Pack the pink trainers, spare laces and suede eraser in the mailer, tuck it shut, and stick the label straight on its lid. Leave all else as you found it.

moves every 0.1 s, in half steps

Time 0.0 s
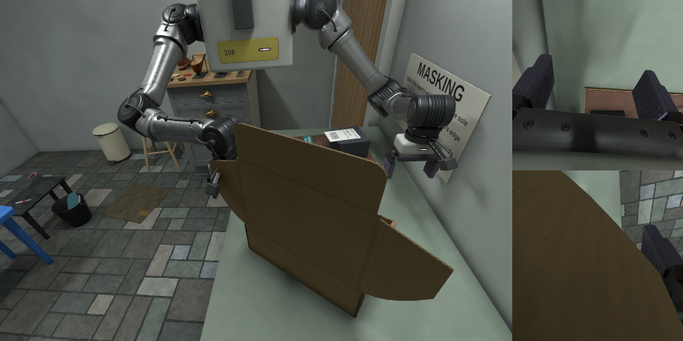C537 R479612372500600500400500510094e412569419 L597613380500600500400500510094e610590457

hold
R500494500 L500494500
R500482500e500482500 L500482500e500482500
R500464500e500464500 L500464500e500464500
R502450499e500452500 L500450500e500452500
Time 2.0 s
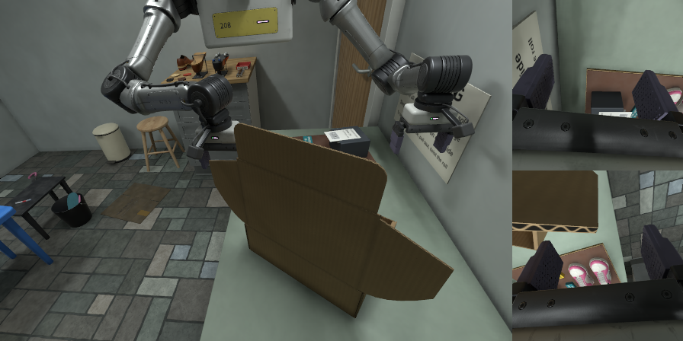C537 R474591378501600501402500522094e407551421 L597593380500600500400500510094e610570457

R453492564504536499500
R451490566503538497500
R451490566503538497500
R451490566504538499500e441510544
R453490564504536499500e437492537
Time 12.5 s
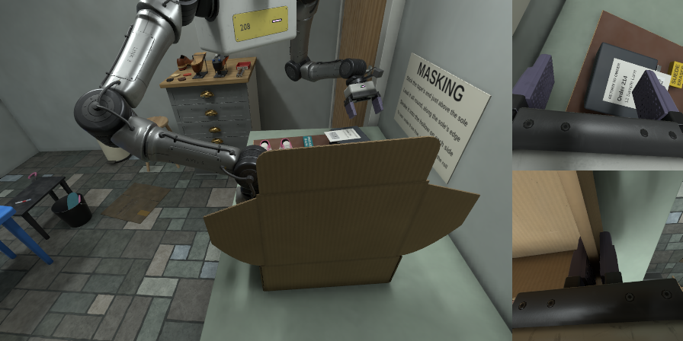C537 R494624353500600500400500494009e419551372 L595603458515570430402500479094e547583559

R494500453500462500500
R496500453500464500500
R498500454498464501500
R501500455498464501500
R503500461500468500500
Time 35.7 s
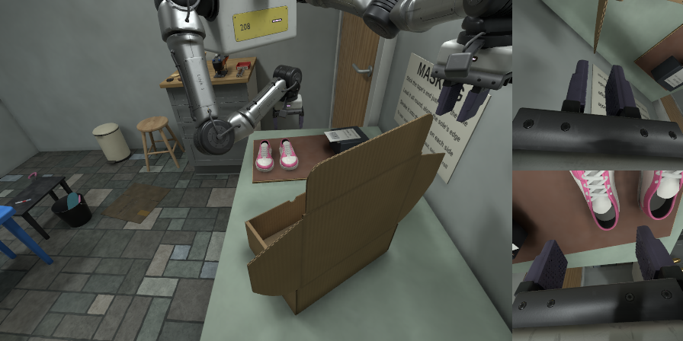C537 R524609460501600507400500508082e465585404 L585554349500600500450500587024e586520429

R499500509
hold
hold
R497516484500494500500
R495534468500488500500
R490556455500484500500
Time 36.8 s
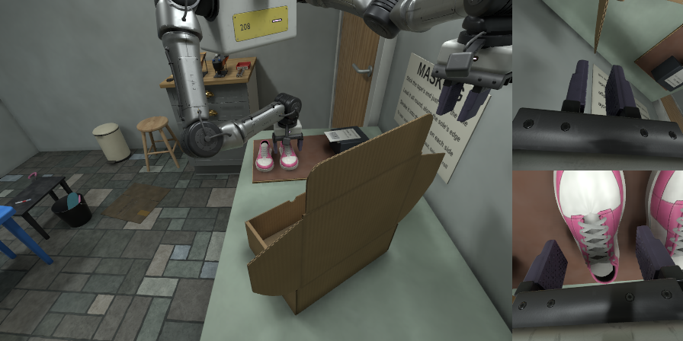C537 R522631451499600507400500495082e457583399 L585554349500600500450500587024e586520429

R500530500
R500510500
hold
R500500500
hold
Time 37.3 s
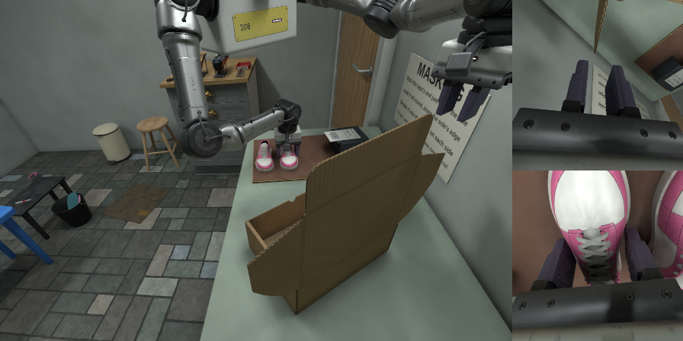C537 R522635450500600507400500495058e456584399 L585554349500600500450500587024e586520429

hold
hold
hold
hold
R500478500
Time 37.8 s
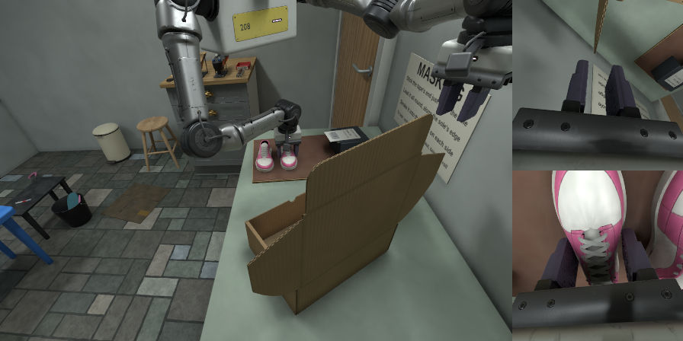C537 R522635451500600507400500495053e456584399 L585554349500600500450500587024e586520429

R500454500
R502424499e512490485
R501404497e520486480
R500392489500498500500e523484475
R497398473500496500500e518480468
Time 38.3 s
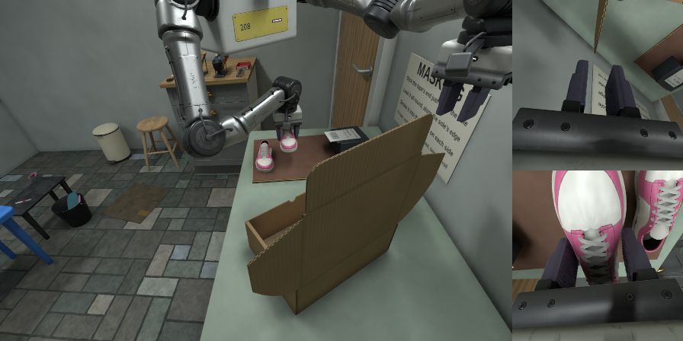C537 R522613449500600507400501494053e459581395 L585554349500600500450500587024e586520429

R496426440500492500500e498468452
R495458408501490502500e476456438
R491484391501488502500e458448434
R492496388500486500500e452448436
R492500388500486500500e450446443
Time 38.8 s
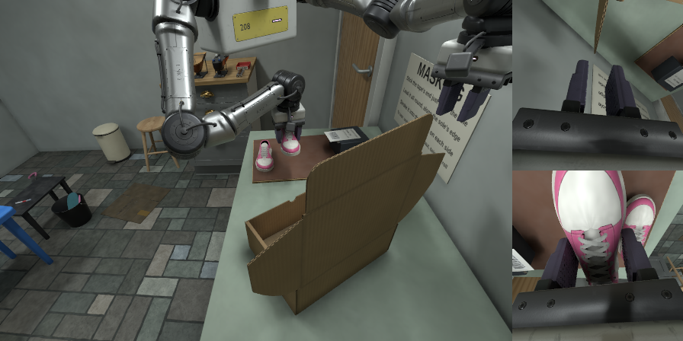C537 R520605425499600508401500484053e453570381 L585554349500600500450500587024e586520429

R493500386498488501500e453448451
R491500386498488501500e455448457
R491500386500486500500
R492498388499486498500
R492500388499488498500
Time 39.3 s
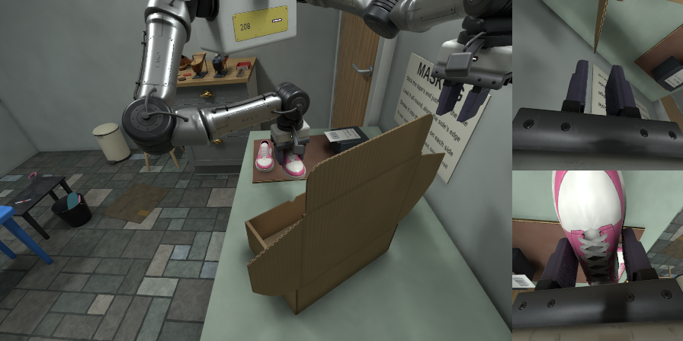C537 R518605396498600507404500472053e441557370 L585554349500600500450500587024e586520429

R492500388498488501500
R492500388498486501500
R492498388500486500500
R492498388500486500500
R492500388500486500500
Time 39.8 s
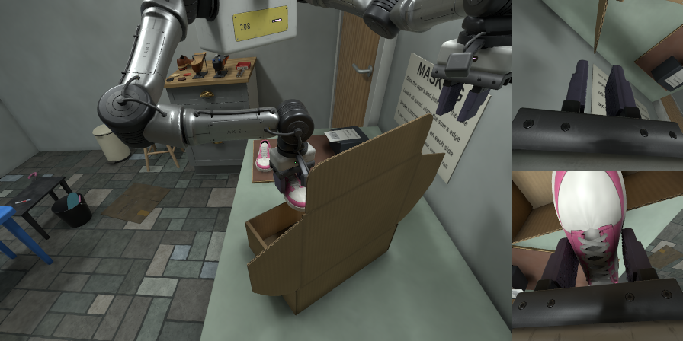C537 R516605366497600507408500461053e436548365 L585554349500600500450500587024e586520429

R495500389498488501500
R492500388498488501500e509472484
R492498395499488498500
R493498413499490498500
R496500440500492500500
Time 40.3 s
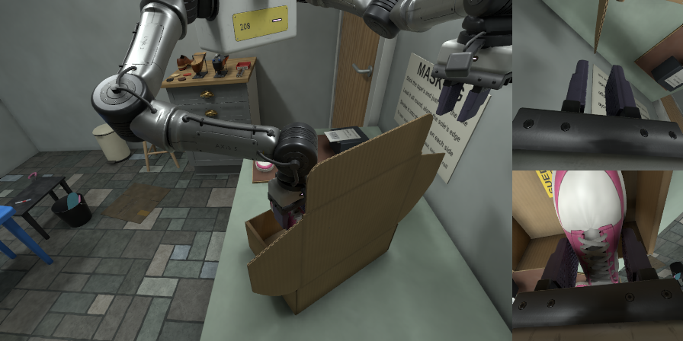C537 R514605341497600507412501452053e438542361 L585554349500600500450500587024e586520429

R500500470
R501500491
R500500500498500501500
hold
hold
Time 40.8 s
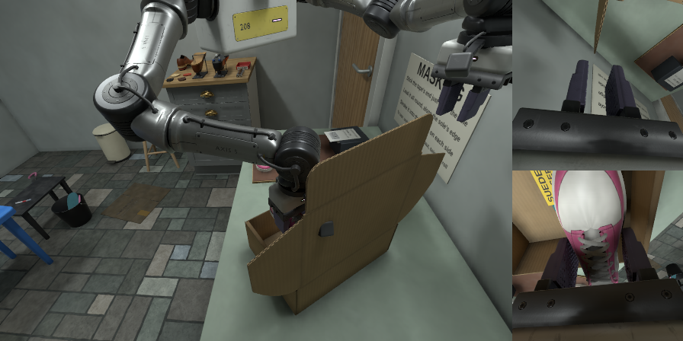C537 R514605338496600506413500451053e440542361 L585554349500600500450500587024e586520429

R500514500
R500534500
R501556502
R500568500
R500574500
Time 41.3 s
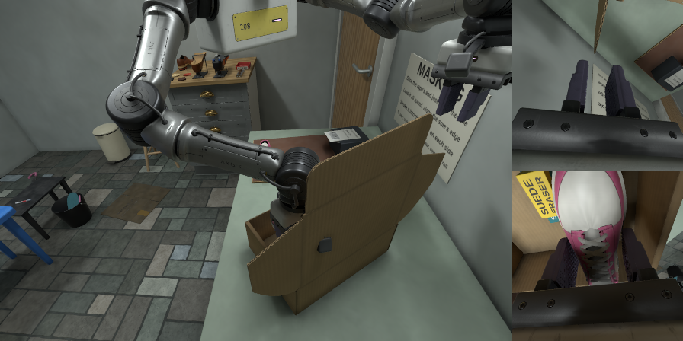C537 R514617338496600506413500451053e442546363 L585554349500600500450500587024e586520429

R500574500
R500574500
R500572500
R501560502
R500544500500500500515e517512507
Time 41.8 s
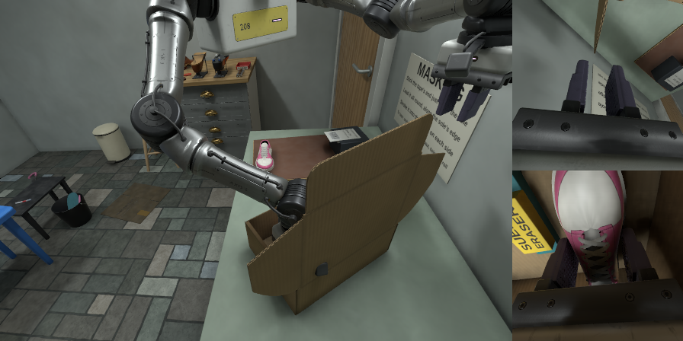C537 R514635338496600506413500451053e448555368 L585554349500600500450500587024e586520429

R499522498
R499506498
hold
hold
hold
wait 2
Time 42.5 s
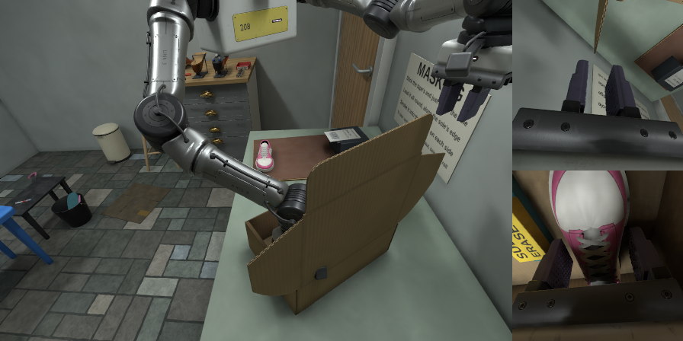C537 R514637338496600506413500451068e450555368 L585554349500600500450500587024e586520429

R500480500
R500456500
R501424497
R500406500500500500514
R499396509
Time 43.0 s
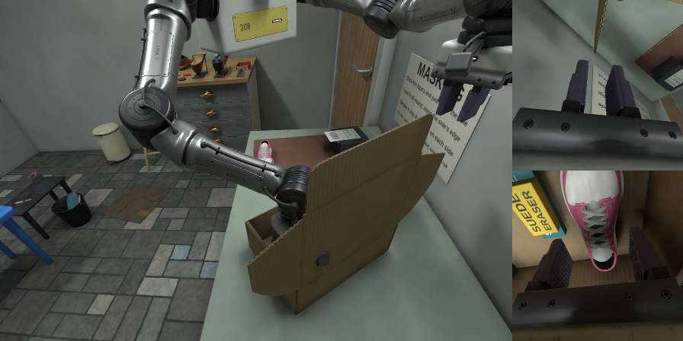C537 R514623338497600506413500451068e444550364 L585554349500600500450500587024e586520429

R496404525500504500500
R492436560500508500500
R490472593502512499500e461494503
R488496610503516501500
R486500611503516501500
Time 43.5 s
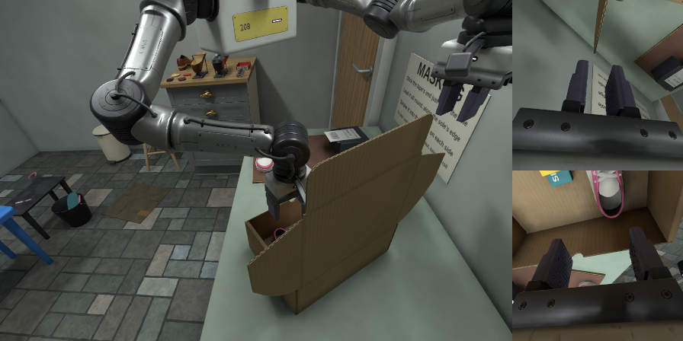C537 R512609355497600506409500458073e434546364 L585554349500600500450500587024e586520429

R487502613500516500500
R487502613500516500500
R488502610502516499500
R488502610502514499500
R486502611500514500500
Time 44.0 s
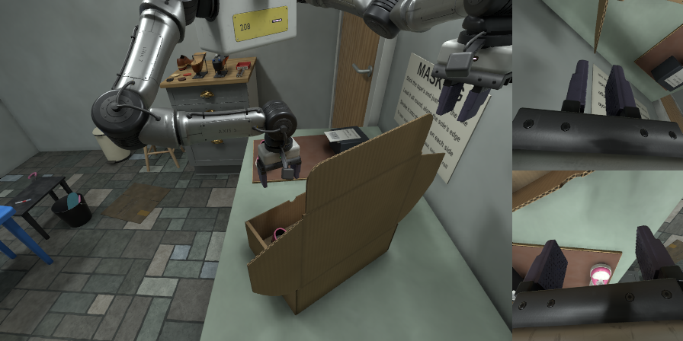C537 R509609384498600506404500471082e430552369 L585554349500600500450500587024e586520429

R488500610501516502500e505530520
R488500610503516501500
R488500610502516499500
R486502611500516500500
R488502610500516500500
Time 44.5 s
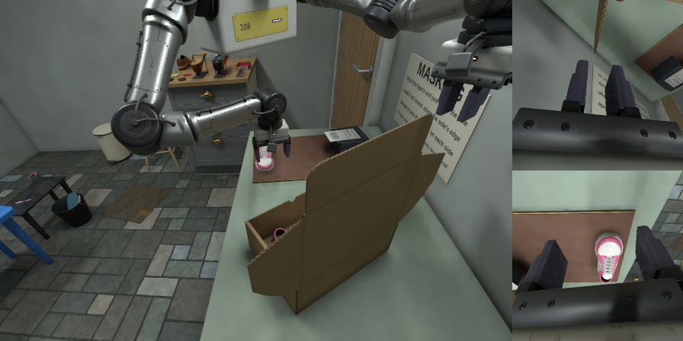C537 R505609413499600507401500485082e432562376 L585554349500600500450500587024e586520429

R489502608500514500500
R488500610500514500500e526554548
R486500611500516500500e528554556
R488500608500516500500e527556563
R488500608503516501500e525556572
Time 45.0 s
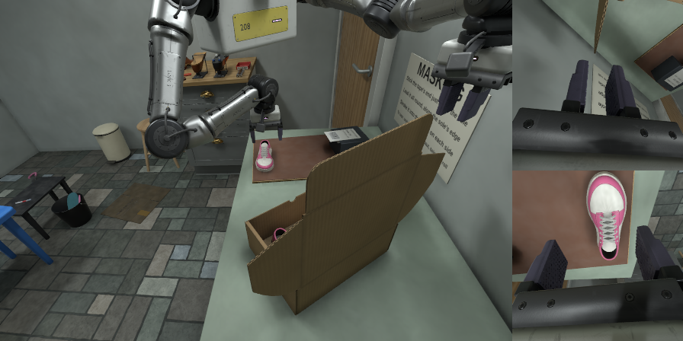C537 R502609441500600506400500499082e438576390 L585554349500600500450500587024e586520429

R488500604503514501500e524550574
R492500584500510500500e520538563
R494500560500508500500e514526546
R497500529
R499500509
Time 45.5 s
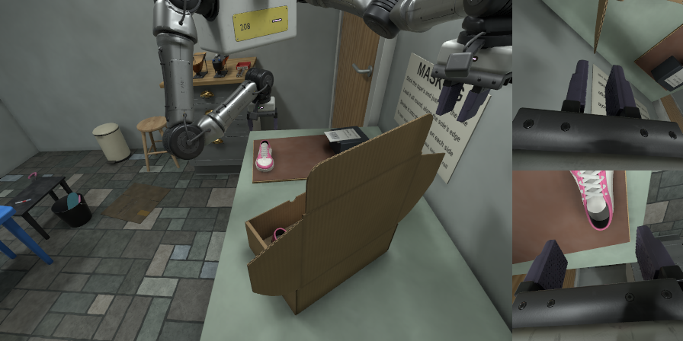C537 R500609460500600507400500508082e442585404 L585554349500600500450500587024e586520429

R500500500
hold
R499504498
R498516484500498500500
R496532470
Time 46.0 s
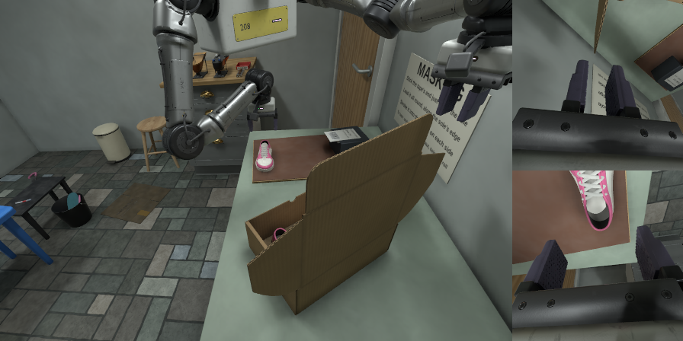C537 R500611459500600507400500507082e441585403 L586554349500600500450500587024e586520429

R495554457500496500500
R495570457500496500500
R497578469e475486483
R499578485499500498461e486494496
R501568496e493500505
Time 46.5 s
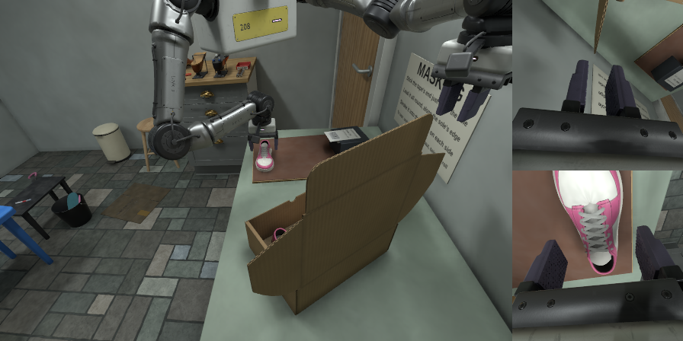C537 R500628451500600507400500505082e434581398 L585554349500600500450500587024e586520429

R498554501500500500500
R498530501
hold
R500500500
hold
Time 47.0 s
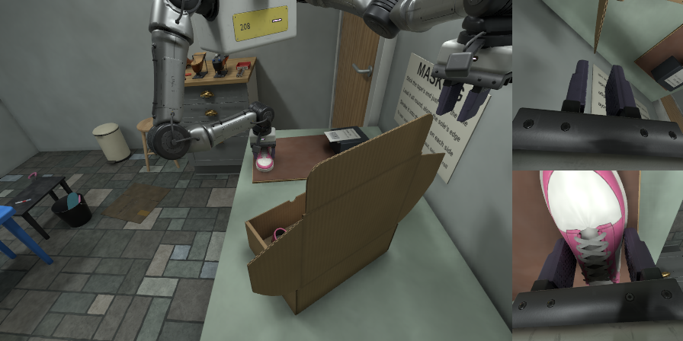C537 R499635451500600507400500505057e434582399 L585554349500600500450500587024e586520429

hold
hold
hold
hold
R500478500
R500452500
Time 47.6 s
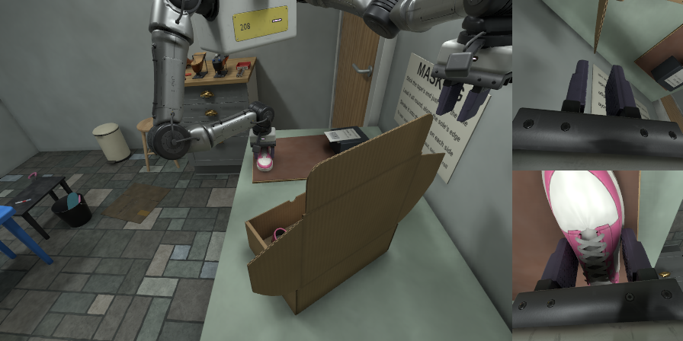C537 R499634451500600507400500505053e434582399 L585554349500600500450500587024e586520429

R502422499e510494486
R501400497e519494483
R508390487500496500500e525492476
R515398469500494500500e532488470
R529428439500490500500e530474453
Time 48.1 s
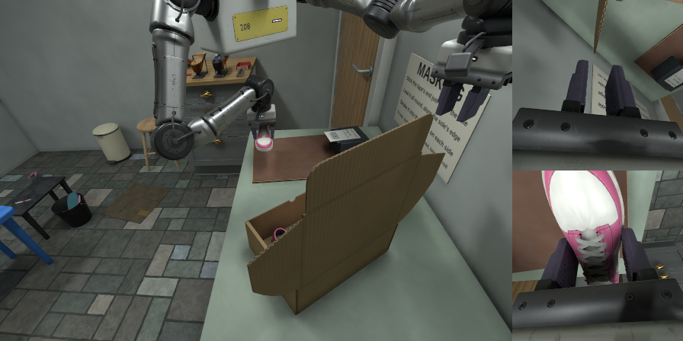C537 R501610448501600507400500503053e438579394 L585554349500600500450500587024e586520429

R541462413500486500500e523460441
R549488398501482502500e514452438
R549498393500482500500e512450443
R550500395500482500500e511454447
R550500395500482500500e514456455
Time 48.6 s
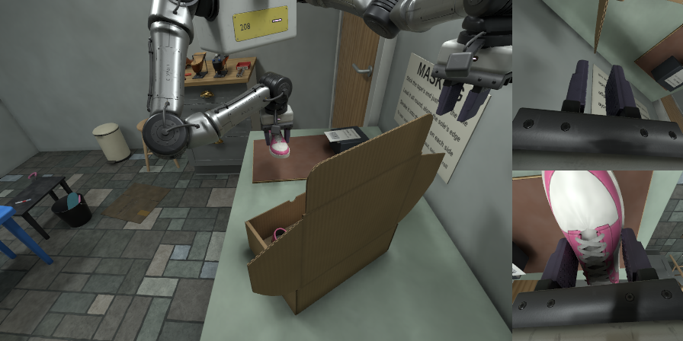C537 R512605423499600508401500488053e443568379 L585554349500600500450500587024e586520429

R552498395499482498500e516458460
R549500393497482499500e517460464
R548500396498482501500e522464467
R550500395500482500500
R552498395499482498500
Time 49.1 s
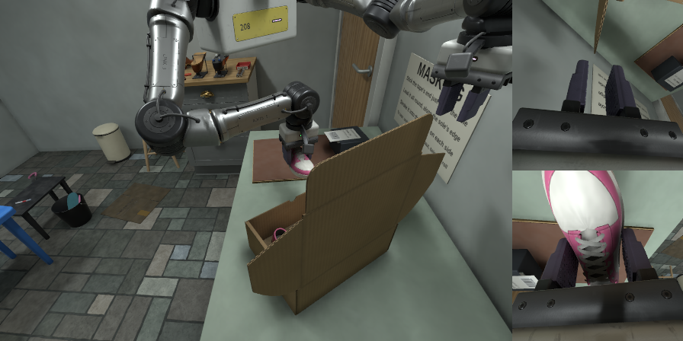C537 R525605396498600507404500472053e448558370 L585554349500600500450500587024e586520429

R550498395499482498500
R550498395500482500500
R550500395498482501500
R550500397497484499500
R546500403499484498500
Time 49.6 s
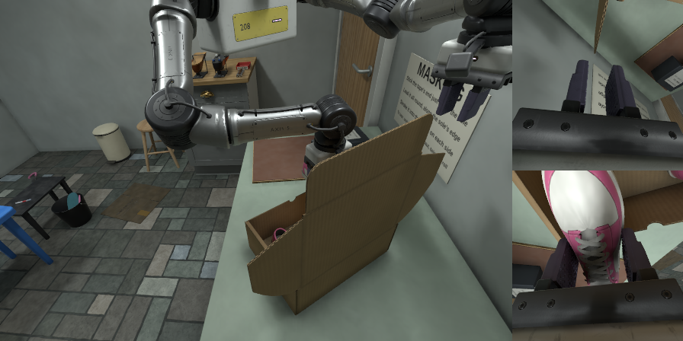C537 R538605369497600507410500457053e458552366 L585554349500600500450500587024e586520429

R537498419500486500500e545474490
R528498441498490501500
R515500469
hold
hold
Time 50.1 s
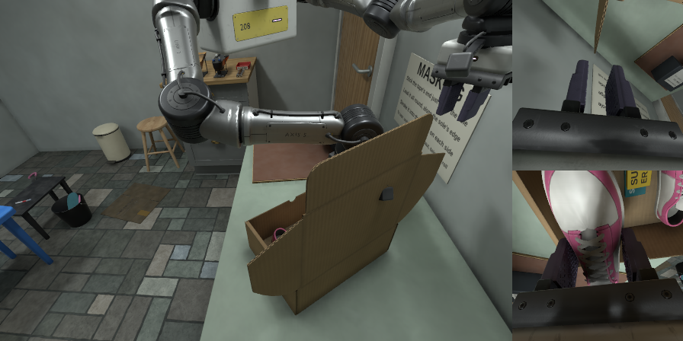C537 R544605356496600506413500451053e466548365 L585554349500600500450500587024e586520429

hold
R500516500500498500500
R500534500
R501556502
R501568502
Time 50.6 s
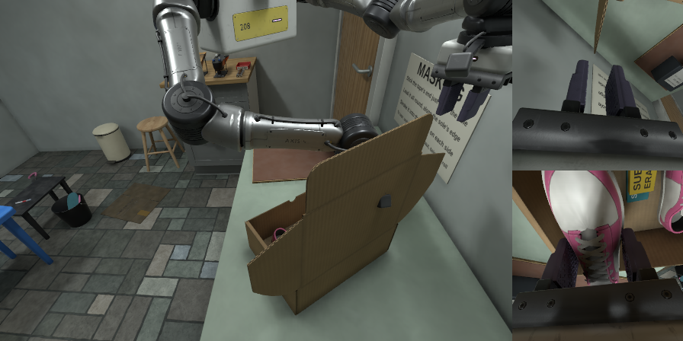C537 R544612356496600506413500450053e467550366 L585554349500600500450500587024e586520429

R501574502
R500574500
R499572498
R500570500
R500560500
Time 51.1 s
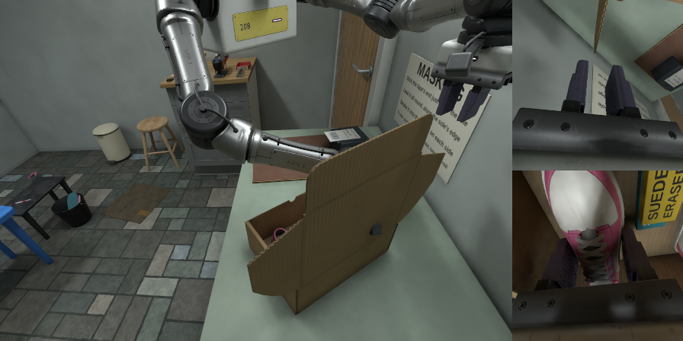C537 R544631356496600506413500450053e472558373 L585554349500600500450500587024e586520429

R500544500500500500515
R500522500
hold
hold
hold
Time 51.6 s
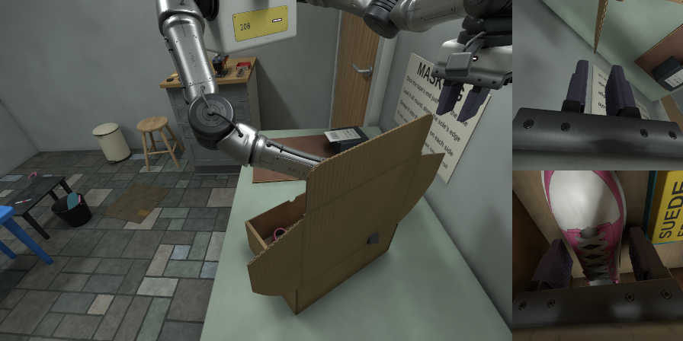C537 R544637356496600506413500450068e474560375 L585554349500600500450500587024e586520429

hold
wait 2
R500480500e493488486
R500454500e483478476
R499420498
R499398498500500500460
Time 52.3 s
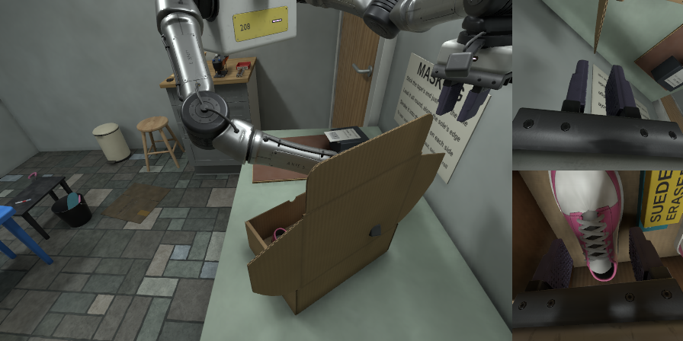C537 R544628356496600506413500450068e470556371 L585554349500600500450500587024e586520429

R491390493499496498460
R478396485500490494460
R454424472498480488500
R435452461497470484460
R425468457496466482467e402468480
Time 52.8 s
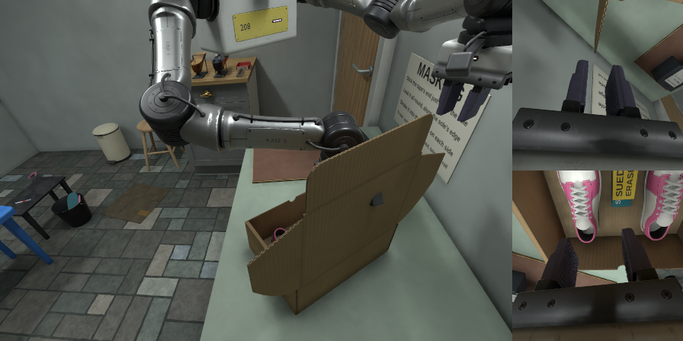C537 R536606350504600504421505439048e455548363 L585554349500600500450500587024e586520429

R425470457495464480500
R425470457495464480500
R425470457495466480500
R425472457496466482500
R427472456495466480500
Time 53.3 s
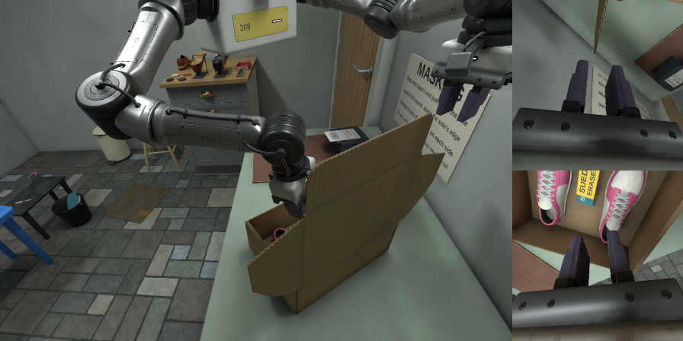C537 R517598339520598503446513417024e430540362 L585554349500600500450500587024e586520429

R425470457495464480500
R425470457495466480500
R425470457495466480500
R425470457495464480500
R425468457493464481500
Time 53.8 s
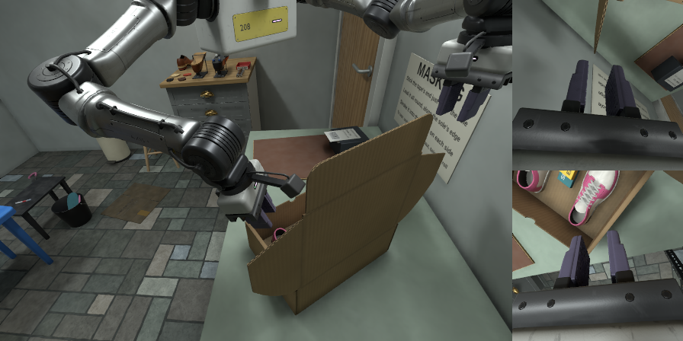C537 R497590328535593508477517404024e412532365 L585554349500600500450500587024e586520429

R426468458493464481500
R426470458495466480500
R428470458495466480500e470474511 L500502500
R439472454493464481500 L500514500
R454474448493464481500 L500528500
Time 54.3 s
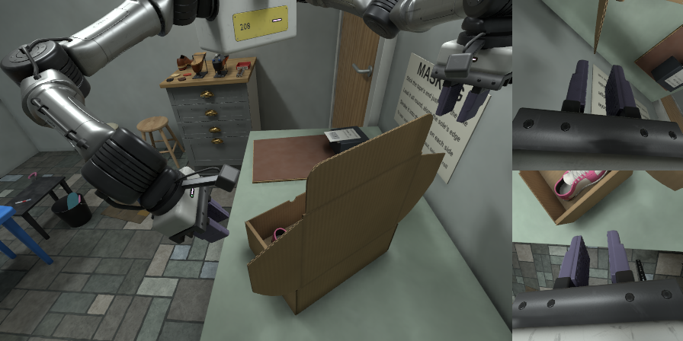C537 R478581317547587516510512401024e402526369 L585555349500600500450500587024e586521430

R483484440496464482500 L500546500
R509488431495466480500 L501554502
R535492426493466481500 L501550502
R547498428494468483500 L500536500
R547500436495474487500 L500520500
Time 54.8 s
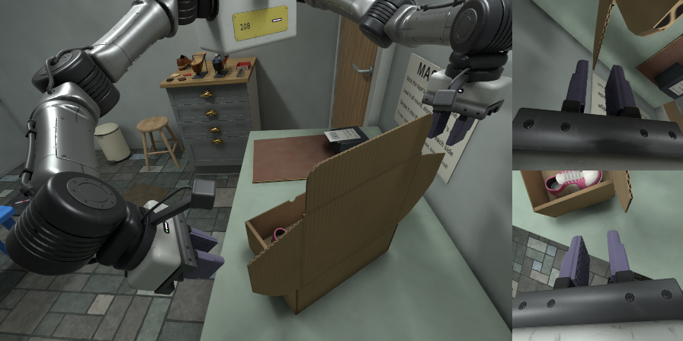C537 R481579299555579528541504409024e423531360 L585566349500600500450500587024e584526430

R539500450497480491500
R525500470496488495500 L500502500
hold
hold
hold
